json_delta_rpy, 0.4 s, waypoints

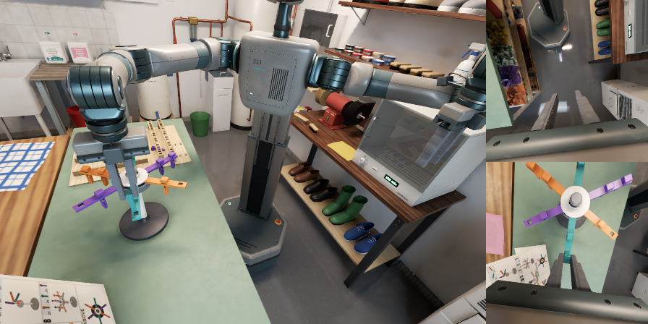R 764 -149 1182, 0 0 -100, -71 70 0, 17. L 362 553 1273, -1 0 -100, -70 71 1, 44. Base. Camera 1033 218 1595, -76 -24 -60, -37 92 10

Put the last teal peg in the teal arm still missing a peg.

{"right": {"position": {"x": -0.7, "y": 1.2, "z": -15.3}, "rotation": {"roll": -0.7, "pitch": 0.3, "yaw": 0.0}, "grip": 0.07}, "left": {"position": {"x": 0.0, "y": 0.5, "z": -0.2}}}
